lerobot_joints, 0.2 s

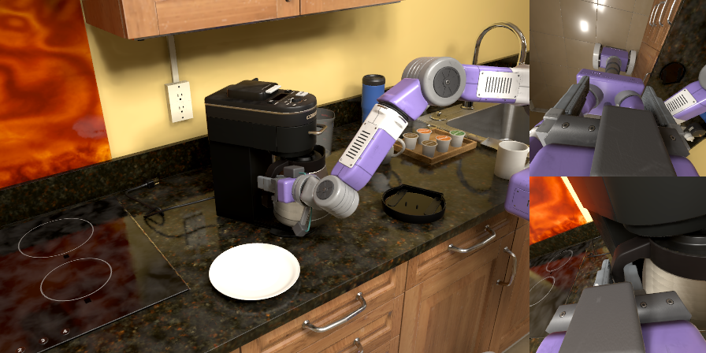R joints 13 66 -8 68 74 -75 -34, 574 -522 155, 9 -97 -21, -99 -6 -16, 24. L joints -50 12 -2 90 -13 94 48, 298 -6 481, 0 0 -100, 0 -100 0, 94. Torso joints 366. Camera 1112 326 664, -48 -76 -44, -84 55 -4
{"right_j1.pos": 13.2, "right_j2.pos": 66.2, "right_j3.pos": -8.4, "right_j4.pos": 67.5, "right_j5.pos": 73.9, "right_j6.pos": -75.1, "right_j7.pos": -34.0, "right_grip.pos": 25, "left_j1.pos": -49.6, "left_j2.pos": 11.5, "left_j3.pos": -2.1, "left_j4.pos": 89.7, "left_j5.pos": -13.0, "left_j6.pos": 93.8, "left_j7.pos": 48.2, "left_grip.pos": 100, "t1.pos": 366.0}

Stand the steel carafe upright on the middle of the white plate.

{"right_j1.pos": 9.9, "right_j2.pos": 65.4, "right_j3.pos": -8.5, "right_j4.pos": 72.3, "right_j5.pos": 70.3, "right_j6.pos": -74.0, "right_j7.pos": -32.9, "right_grip.pos": 0, "left_j1.pos": -49.5, "left_j2.pos": 11.4, "left_j3.pos": -2.1, "left_j4.pos": 89.8, "left_j5.pos": -13.0, "left_j6.pos": 93.7, "left_j7.pos": 48.2, "left_grip.pos": 100, "t1.pos": 366.2}
